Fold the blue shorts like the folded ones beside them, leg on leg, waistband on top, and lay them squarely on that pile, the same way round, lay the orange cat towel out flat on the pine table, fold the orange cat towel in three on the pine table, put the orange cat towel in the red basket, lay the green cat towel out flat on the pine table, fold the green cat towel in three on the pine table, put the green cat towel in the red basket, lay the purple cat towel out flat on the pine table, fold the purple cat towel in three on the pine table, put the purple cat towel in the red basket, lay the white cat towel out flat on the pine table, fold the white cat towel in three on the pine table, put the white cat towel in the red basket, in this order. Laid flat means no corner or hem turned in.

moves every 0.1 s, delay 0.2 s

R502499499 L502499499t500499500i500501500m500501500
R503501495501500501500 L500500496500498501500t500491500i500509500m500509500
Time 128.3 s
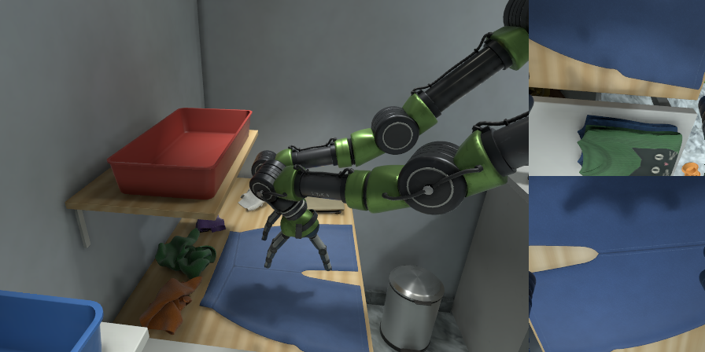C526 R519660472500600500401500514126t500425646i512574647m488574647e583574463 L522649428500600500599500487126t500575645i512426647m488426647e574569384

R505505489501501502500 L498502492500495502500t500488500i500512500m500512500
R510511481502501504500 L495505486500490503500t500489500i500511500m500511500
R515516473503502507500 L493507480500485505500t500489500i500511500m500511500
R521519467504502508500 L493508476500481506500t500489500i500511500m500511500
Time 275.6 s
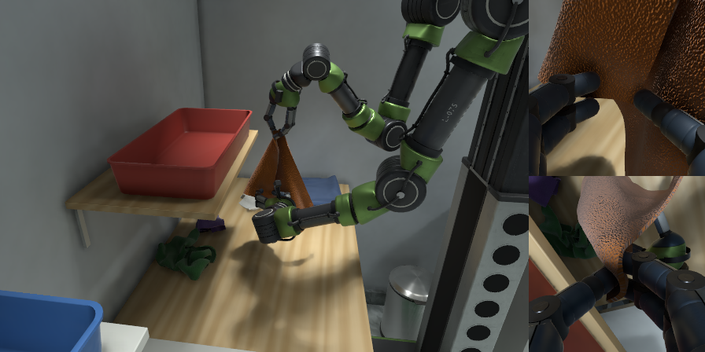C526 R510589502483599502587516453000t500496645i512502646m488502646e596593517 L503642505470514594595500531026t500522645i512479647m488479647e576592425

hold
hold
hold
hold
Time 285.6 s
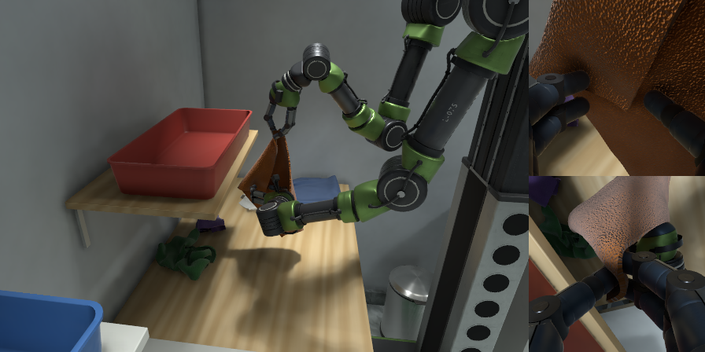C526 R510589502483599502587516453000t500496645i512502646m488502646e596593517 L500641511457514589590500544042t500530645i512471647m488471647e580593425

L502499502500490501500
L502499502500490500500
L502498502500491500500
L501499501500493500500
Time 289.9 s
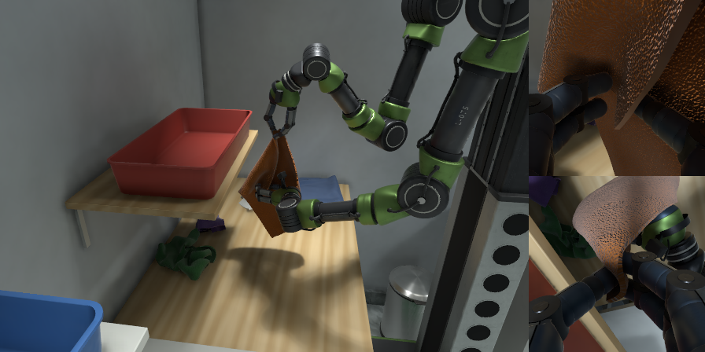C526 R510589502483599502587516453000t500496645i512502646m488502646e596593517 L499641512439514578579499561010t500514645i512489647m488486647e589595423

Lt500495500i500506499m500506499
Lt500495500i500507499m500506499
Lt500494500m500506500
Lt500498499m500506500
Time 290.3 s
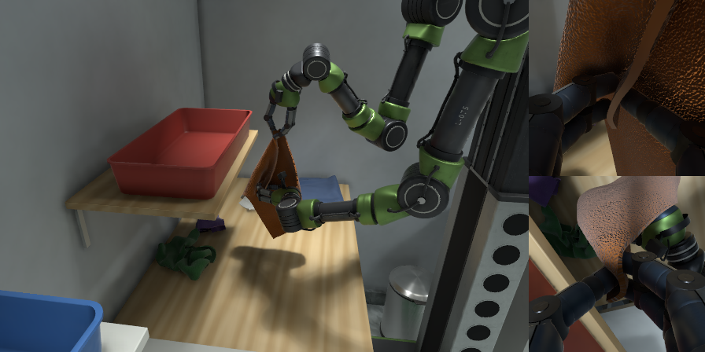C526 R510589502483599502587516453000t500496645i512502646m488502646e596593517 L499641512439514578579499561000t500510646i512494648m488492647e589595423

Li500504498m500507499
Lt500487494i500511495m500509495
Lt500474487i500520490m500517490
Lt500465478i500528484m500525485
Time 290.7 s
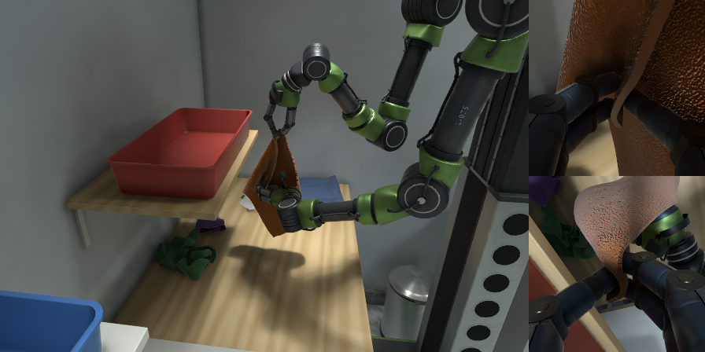C526 R510589502483599502587516453000t500496645i512502646m488502646e596593517 L499641512439514578579499561000t500512647i512495648m488495648e589595423

Lt500465477i500529483m500525485
hold
Lt500467478
hold
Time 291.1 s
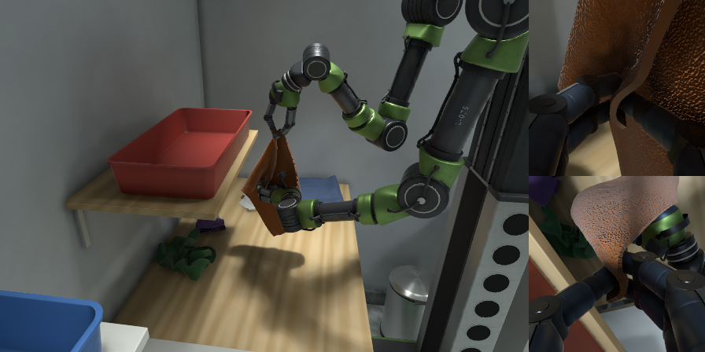C526 R510589502483599502587516453000t500496645i512502646m488502646e596593517 L499641512439514578579499561000t500507646i512496648m488497646e589595423

hold
hold
hold
hold
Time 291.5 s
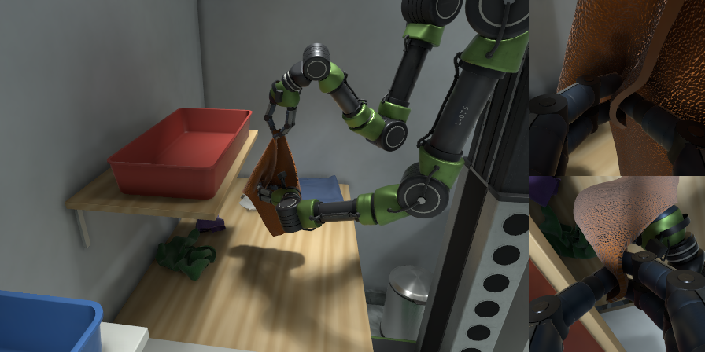C526 R510589502483599502587516453000t500496645i512502646m488502646e596593517 L499641512439514578579499561000t500507646i512496648m488497646e589595423

hold
hold
hold
hold
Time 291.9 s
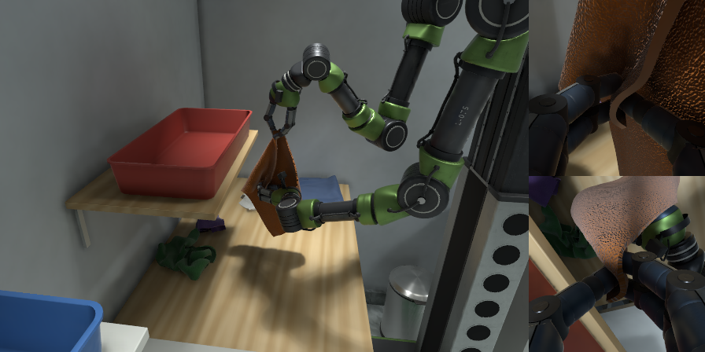C526 R510589502483599502587516453000t500496645i512502646m488502646e596593517 L499641512439514578579499561000t500507646i512496648m488497646e589595423

hold
hold
hold
hold
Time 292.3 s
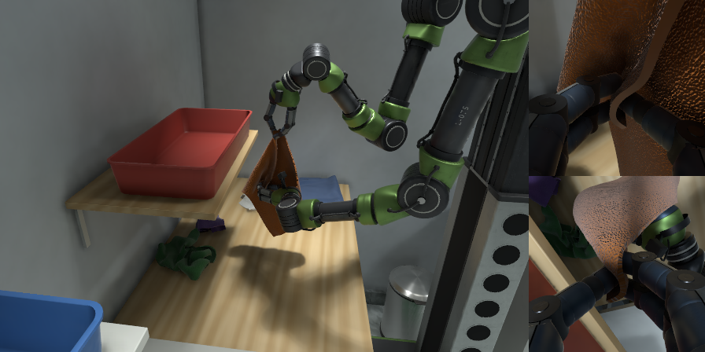C526 R510589502483599502587516453000t500496645i512502646m488502646e596593517 L499641512439514578579499561000t500507646i512496648m488497646e589595423

hold
hold
hold
hold
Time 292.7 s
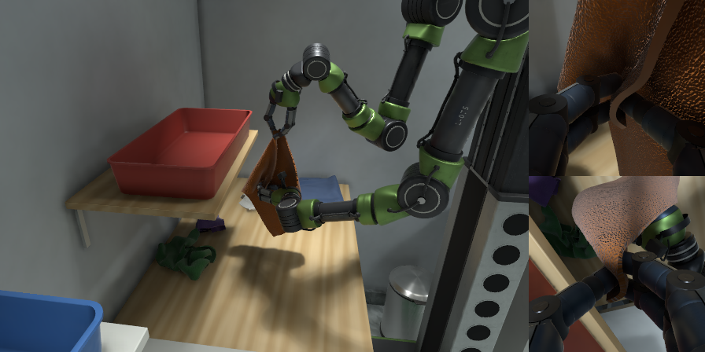C526 R510589502483599502587516453000t500496645i512502646m488502646e596593517 L499641512439514578579499561000t500507646i512496648m488497646e589595423

hold
R502499501500502501500 L502499496499499501500
R502499502499505502500 L502498492
R502500504498509504500 L502498486498498501500
R502500505497512506500 L502497481497497502500
R502500506497514507500 L503497478496496502500
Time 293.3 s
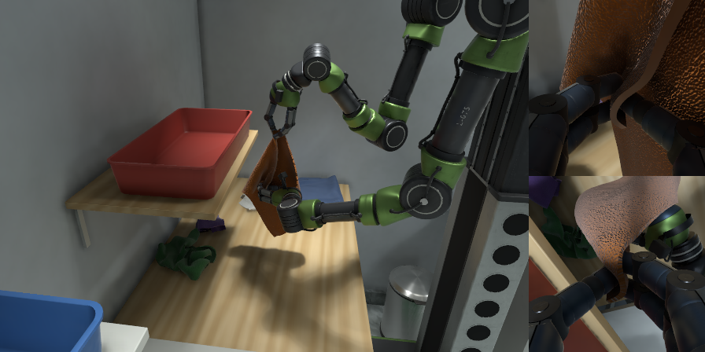C526 R510589503481598502584517449000t500496645i512502646m488502646e596593517 L500640510438514577578501562000t500507646i512496648m488497646e591595422

R502500507496515508500 L504496478496496502500
R503501507497515508500 L503496478497496502500
R503502506497514509500 L503495478497496502500
R502502506497514509500 L503495478497495502500
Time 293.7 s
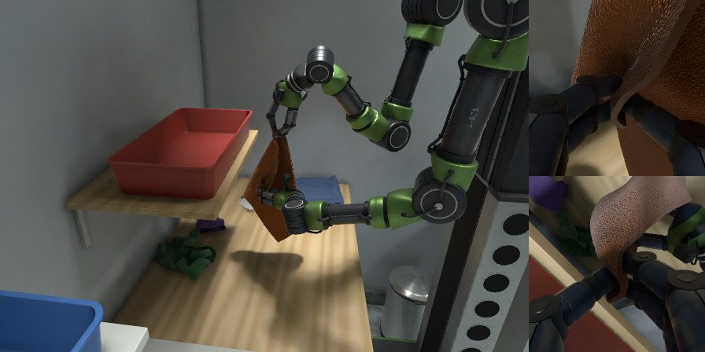C526 R510590505473596502572521434000t500495645i512502646m488502647e600594519 L500639503435516574576505565000t500507646i512496648m488497646e597596419

R502502506497513510500 L502494479497495502500
R502502506497513511500 L503494479497495502500
R503503505497513511500 L502494479497495502500
R503504505497512512500 L503493479497495502500
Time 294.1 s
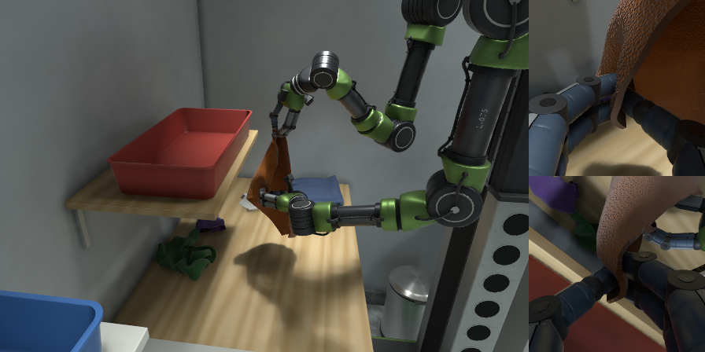C526 R510590507464593503560525424000t500495645i512503646m488502647e603595520 L501638496431517570572509569000t500507646i512496648m488497646e602596417

R503504504497512512500 L502493480497495502500
R502504505498511513500 L502492480497495502500
R502504505498511513500 L503491480497494503500
R502505504498510514500 L502490480497494503500
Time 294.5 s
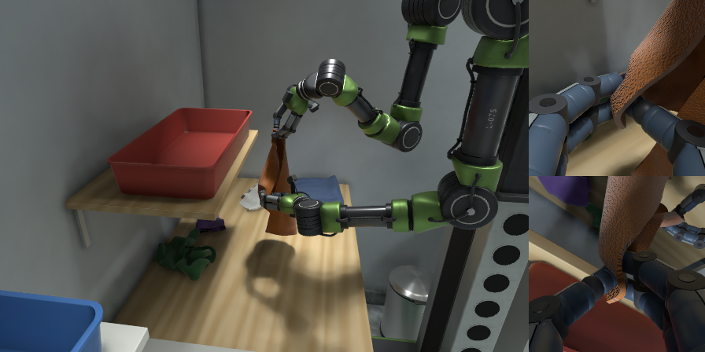C526 R510592509452588505545530416000t500495645i512503647m488502647e609596522 L501636489427518566568513572000t500507646i512496648m488497646e607596415

R502506504498509515500 L502490481497494503500
R502506503498508515500 L502489482497494503500
R502507503498507515500 L503489482497494503500
R502507503498506516500 L502488482497494503500
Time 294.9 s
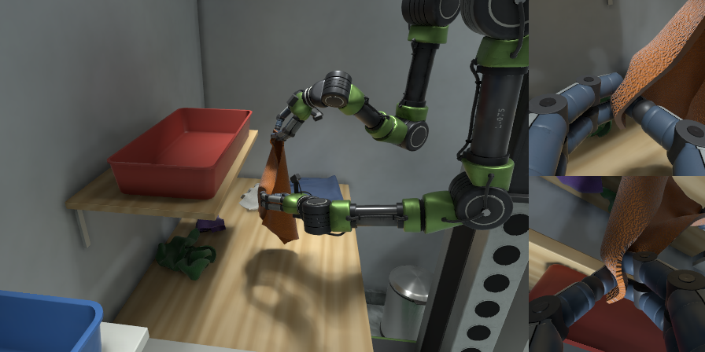C526 R510594510439579510529534410000t500495645i512503647m488502647e615596525 L502633482422518560563517576000t500507645i512496648m488497646e613595414

R502508503498505516500 L502487482497493502500
R502509502497504517500 L501486483497493503500
R502509502497503517500i500475484 L502485484497493503500
R502510502497502517500 L502484484497493503500
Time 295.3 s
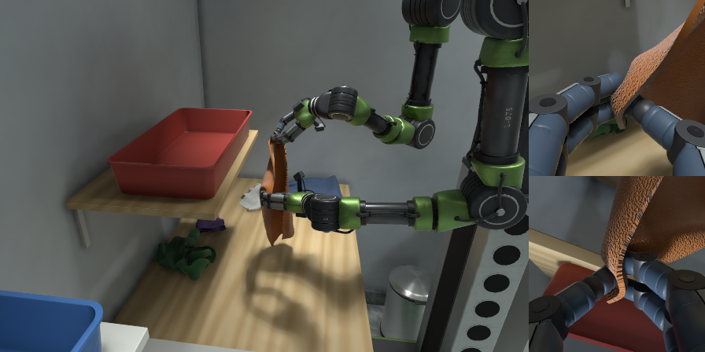C526 R510596511426567512516535408000t500496645i512504647m488502647e622596529 L502629475417518553556522580000t500507645i512496648m488497646e619595413

R502510502497501517500 L502484485498493503500
R502511501497500517500 L502483486498492504500
R501511501497499517500 L501482487498492504500t500468478
R501512501497498517500 L501481487498492504500
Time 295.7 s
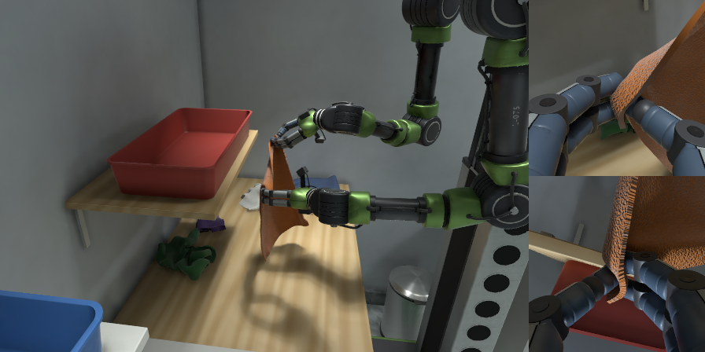C526 R510599512415551512507534406000t500496644i512504647m488502647e629595533 L502623470413517546549526583000t500507645i512496647m488497646e624593412

R501513501496497516500 L501481488498492504500
R501513500496495516500 L501480488498492504500
R501514500496494515500 L501479489498492504500
R501513499496493514500 L501480491498493503500
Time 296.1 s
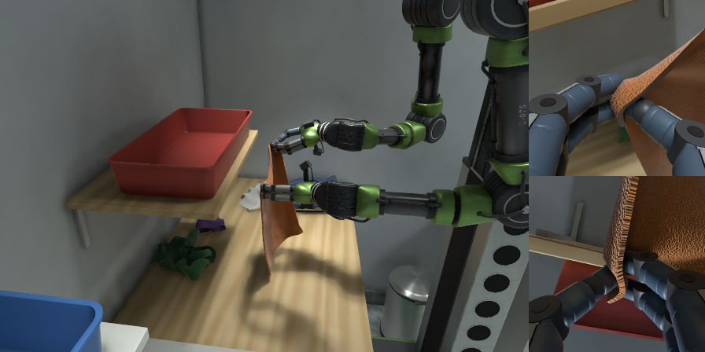C526 R510603512406534508503531405000t500496644i512504647m488502647e634594537 L502617465408514537540530587000t500507645i512496647m488497646e629592411

R501512499496494512500 L501482493499494503500
R501510499497495509500 L500485494499495503500
R500507500498496507500 L500489495
hold
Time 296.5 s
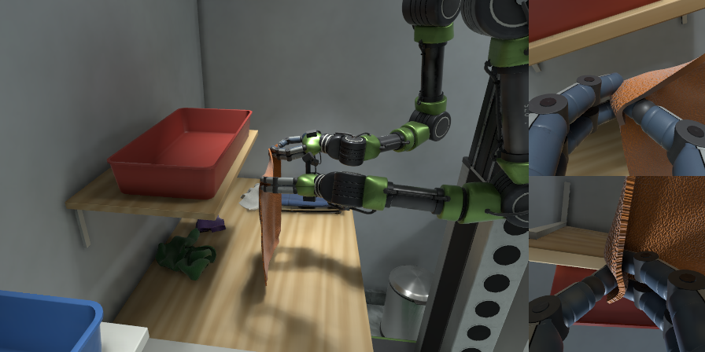C526 R509607512402519500506527404000t500496644i512504647m488502647e639593539 L502611462405512530532534589000t500507645i512497647m488497646e632591409

R501502501 L501497498500499501500
L501498499
R501500501
hold
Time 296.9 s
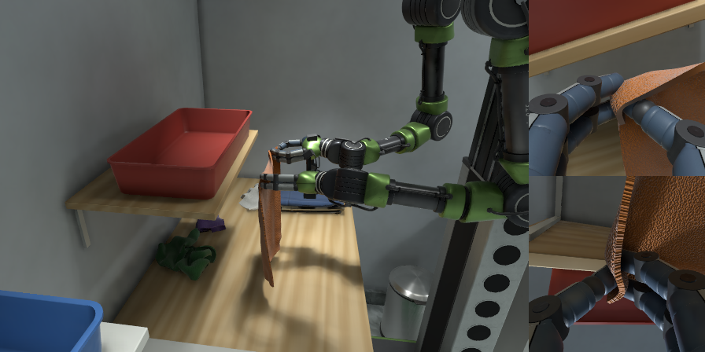C526 R509609511401514496507526404000t500496644i512505647m488502647e640592539 L502609461404510527529535589000t500507645i512497647m488497646e633591408

hold
hold
hold
hold
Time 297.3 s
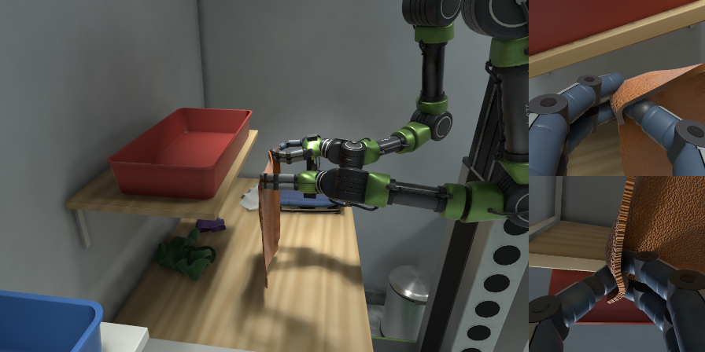C526 R509609511401514496507526404000t500496644i512505647m488502647e640592539 L502608462404510527529535589000t500507645i512497647m488497646e633591408

hold
hold
hold
hold
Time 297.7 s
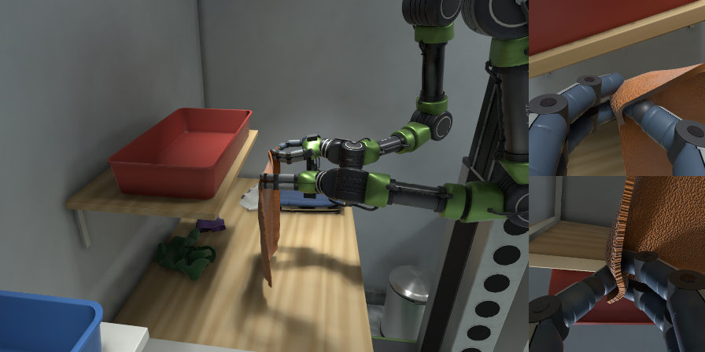C526 R509609511401514496507526404000t500496644i512505647m488502647e640592539 L502608462404510527529535589000t500507645i512497647m488497646e633591408

hold
hold
hold
hold
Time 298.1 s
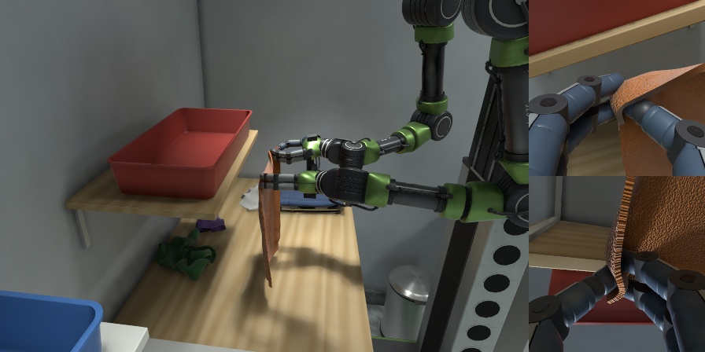C526 R509609511401514496507526404000t500496644i512505647m488502647e640592539 L502608462404510527529535589000t500507645i512497647m488497646e633591408

hold
hold
hold
hold
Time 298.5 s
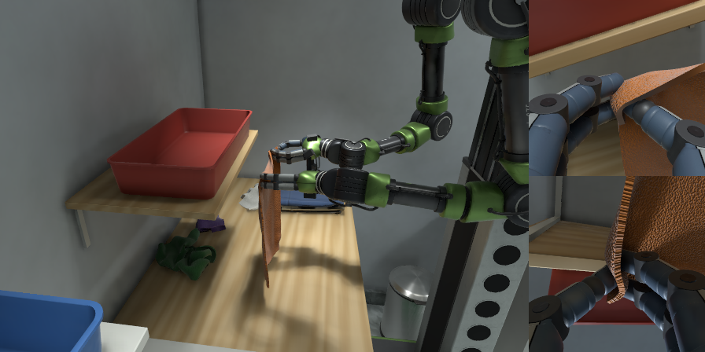C526 R509609511401514496507526404000t500496644i512505647m488502647e640592539 L502608462404510527529535589000t500507645i512497647m488497646e633591408

hold
hold
hold
hold
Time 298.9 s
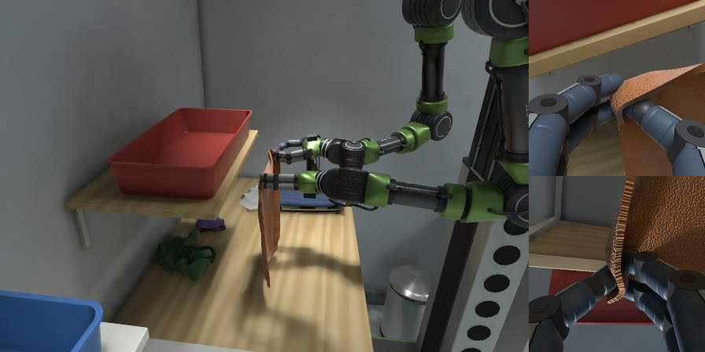C526 R509609511401514496507526404000t500496644i512505647m488502647e640592539 L502608462404510527529535589000t500507645i512497647m488497646e633591408

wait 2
R498500501499501500500 L498501500501499500500
R495501502498501501500 L495502500503499500500
R491503502497501501500 L492504501505500499500
R488505503496501502500 L489505501507500499500
R486505503495502502500 L487506501507500499500
R485505503495502502500 L486505502508499499500
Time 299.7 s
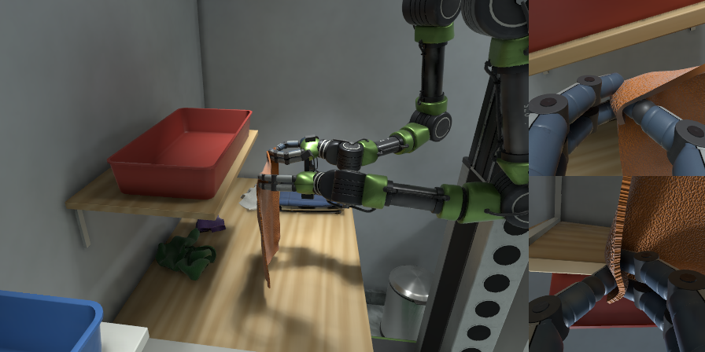C526 R507609511401513496507523403000t500496644i512505647m488502647e639593538 L500609462404510527529531590000t500507645i512497647m488497646e632591409

R484505503495501502500 L486505502508499499500
R484504503495501502500 L486504502508499499500
R485504503495501502500 L486504501508499500500
R485504503495501502500 L486504501508500500500
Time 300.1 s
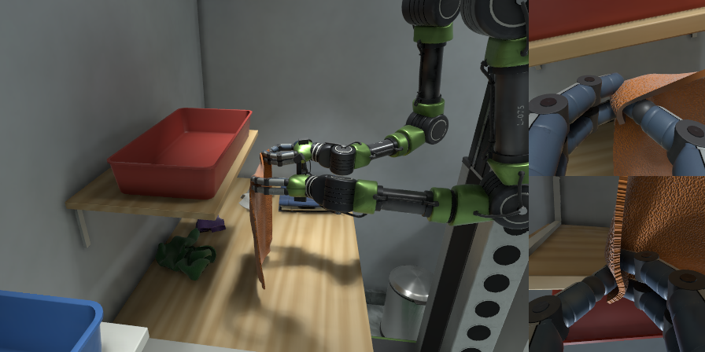C526 R502611512401510496505517402000t500496644i512505647m488502647e635594535 L495611463404509527528523593000t500507645i512497647m488497646e628593410

R485504504495501502500 L486504501508500500500
R485504504494501502500 L486503501508500499500
R484503503494501502500 L486503501508499499500
R484503504495501502500 L487503501508499499500
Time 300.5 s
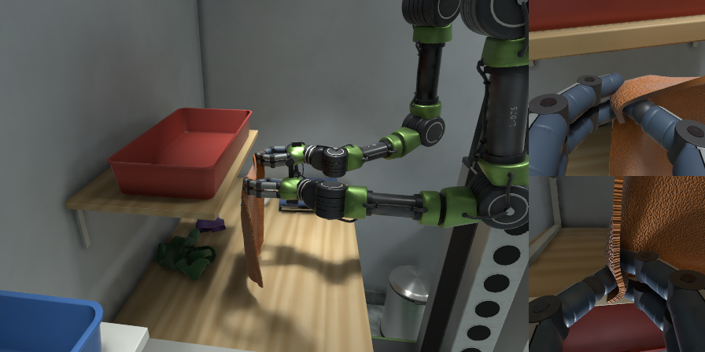C526 R496613513400507496504512401000t500496644i512505647m488502647e631595532 L490613463404506528528515595000t500507645i512497647m488497646e623594412

R484502504495501502500 L486503501508499500500
R485502504496501502500 L486502501508500500500
R485501503497501501500 L485502501507500500500
R486501503 L485501501505500500500
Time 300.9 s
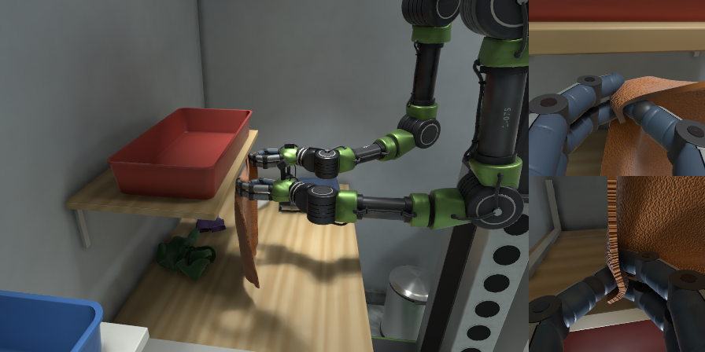C526 R491614514400504496504505400000t500496644i512505647m488502647e626596530 L485614464404505527527506596000t500507645i512497647m488497646e618595413

R487501503 L484501502
R488501504 L485501502502500500500
R489500504 L486501501
R491500503 L487500501
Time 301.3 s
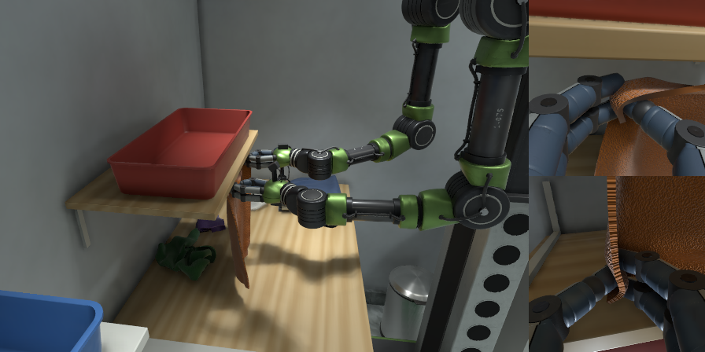C526 R486615514400504496504503400000t500496644i512505647m488502647e622596528 L480615465404504527527501596000t500507645i512497647m488497646e612596414

R493499502 L490500501
R495499502 L493499500
L497500499
L499500499
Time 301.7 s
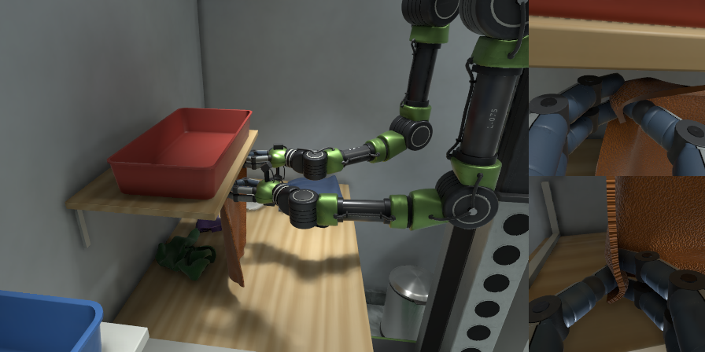C526 R482615515400504496504503400000t500496644i512505647m488502647e619596527 L475615466404503528528500596000t500507645i512497647m488497646e607596415

hold
hold
hold
hold
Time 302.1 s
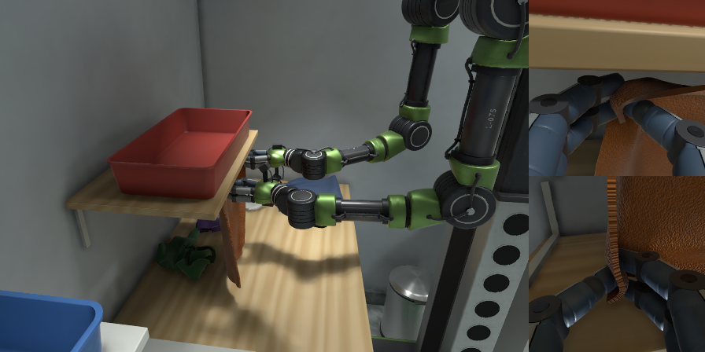C526 R482615515400504496504503400000t500496644i512505647m488502647e618596526 L475615466404503528528500596000t500507645i512497647m488497646e606596416

hold
hold
hold
hold
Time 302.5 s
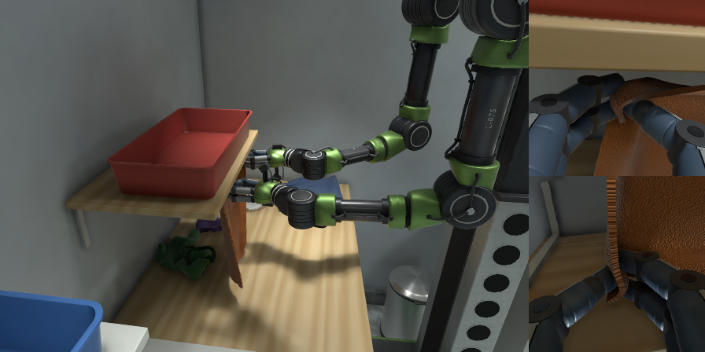C526 R482615515400504496504503400000t500496644i512505647m488502647e618596526 L475615466404504528528500596000t500507645i512497647m488497646e606596416

hold
hold
hold
hold
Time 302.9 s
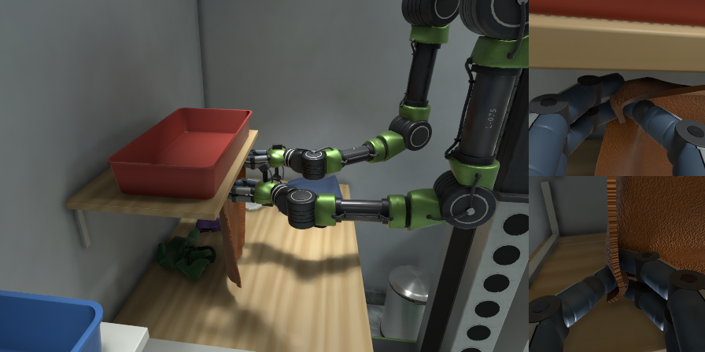C526 R482615515400504496504503400000t500496644i512505647m488502647e618596526 L475615466404504528528500596000t500507645i512497647m488497646e606596416

hold
hold
hold
hold
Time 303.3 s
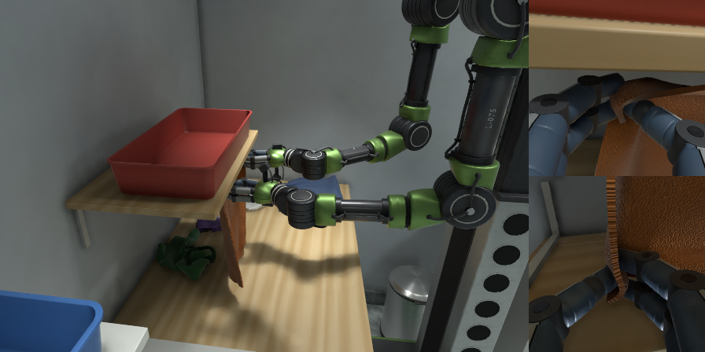C526 R482615515400504496504503400000t500496644i512505647m488502647e618596526 L475615466404504528528500596000t500507645i512497647m488497646e606596416

hold
hold
hold
hold
hold
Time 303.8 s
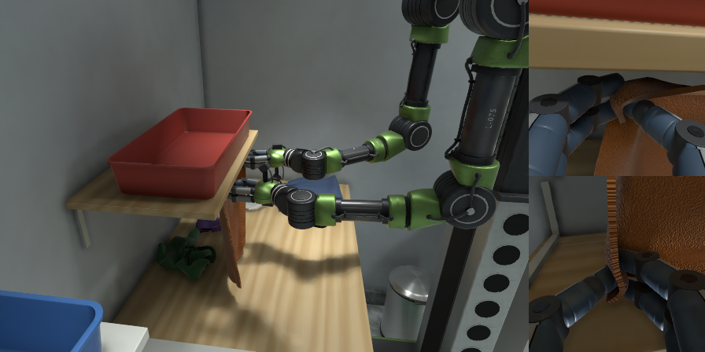C526 R482615515400504496504503400000t500496644i512505647m488502646e618596526 L475615466404504528528500596000t500507645i512497647m488497646e606596416

hold
hold
hold
hold
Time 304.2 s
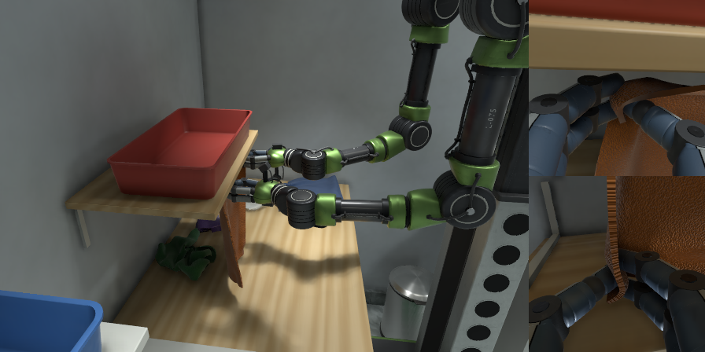C526 R482615515400504496504503400000t500496644i512505647m488502646e618596526 L475615466404504528528500596000t500507645i512497647m488497646e606596416

R504501501 L504500499
R508503500 L507503498
R513507500 L513506497500500500500
R518509499 L517508496499500500500
R521510499500500499500 L520509496498500499500
R522509498500500498500 L521509496497500499500
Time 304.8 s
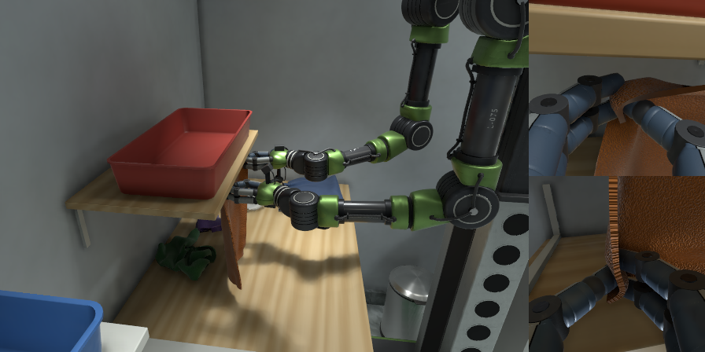C526 R484617515400504496504503400000t500496644i512505647m488502646e620596527 L477617465404504528528500596000t500507645i512497647m488497646e608596415

R521509499501499497500 L522510496497500499500
R521510498501499496500 L521511496496501499500
R520511499501498495500 L521512496494501499500
R520511499502498494500 L520511496493501499500
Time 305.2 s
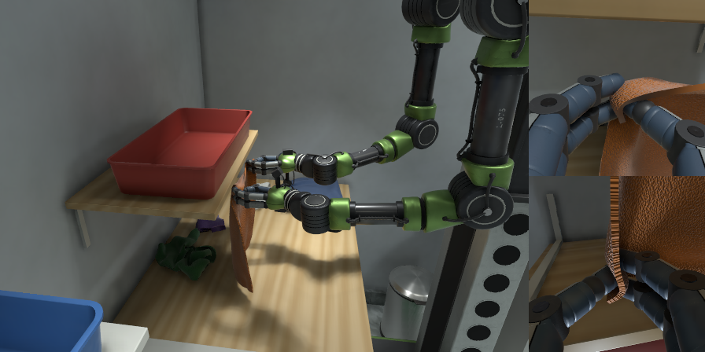C526 R491620514400506495505504400000t500496644i512505647m488502646e625596529 L484620464404506527528503596000t500507645i512497647m488497646e614595414

R520511499502498494500 L520511497492501498500
R520511498502498494500 L520512497491501498500
R520512498502497494500 L520513496491501498500
R520512498502497493500 L520512496491502498500
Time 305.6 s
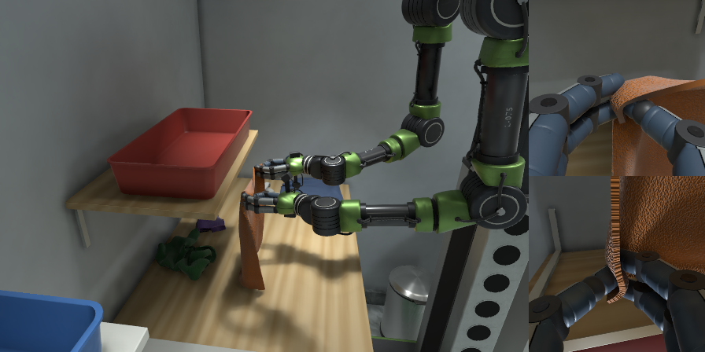C526 R497625513401513493508505400000t500496644i512505647m488502646e630595531 L490625463405510528529511595000t500507645i512497647m488497646e619595413

R518511499502497494500 L518512497492502498500
R516511499502498494500 L516511497493501498500
R512509499502498495500 L512509498494501498500
R509506499 L509507498
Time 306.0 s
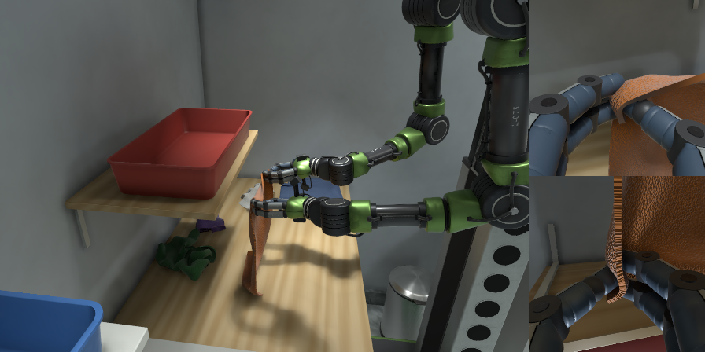C526 R504629512403520489512506401000t500496644i512505647m488502646e635594534 L497629462405515528531520593000t500507645i512497647m488497646e624593412

L505503499497500499500
R503501500 L503501499
R501500500500500499500 L502500499499500500500
R501500500
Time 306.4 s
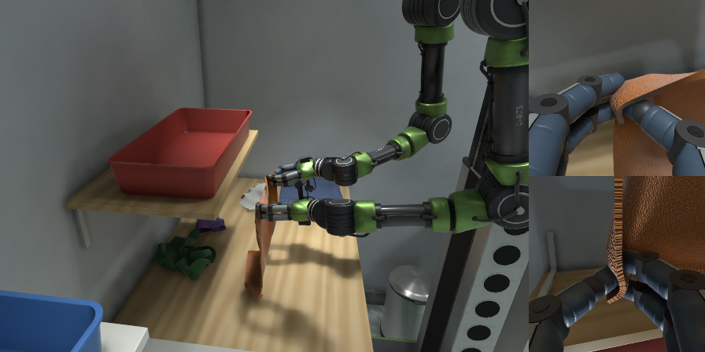C526 R506631512403523488514507401000t500496644i512505647m488502646e637593535 L499631462406518528532524592000t500507645i512497647m488497646e627593411

hold
hold
hold
R502495500502499498500 L501495500497501501500
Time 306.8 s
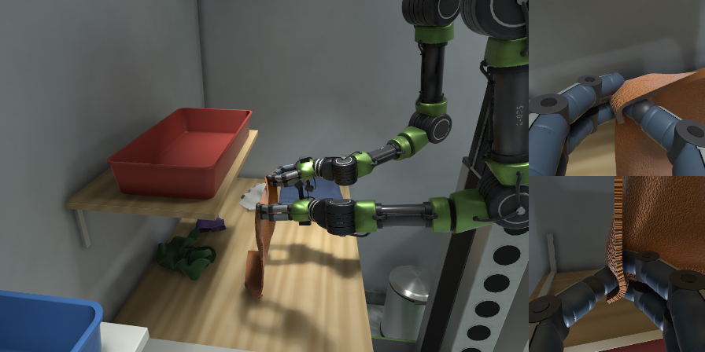C526 R506631512404524488514507401000t500496644i512505647m488502646e638593535 L500631462406519528532524592000t500507645i512497647m488497646e627593411

R502491500505498496500 L502490500493502501500
R503484500508497494500 L503484500487503501500
R504480500511497492500 L505480499483504501500
R506477499513496490500 L506477499481504502500
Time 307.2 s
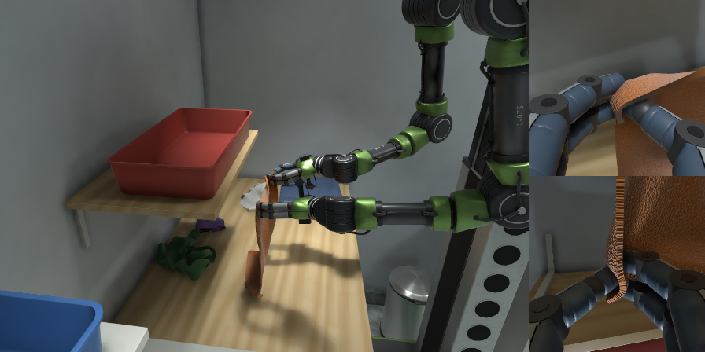C526 R507630512405527487516510402000t500496644i512505647m488502646e638593536 L500630462406519528533529590000t500507645i512497647m488497646e627593411

R506477499514496489500 L507477498480504502500
R507478499514496489500 L508478498479504502500
R508480499513496490500 L508480498479505502500
R509481498513496490500 L509481498479505502500
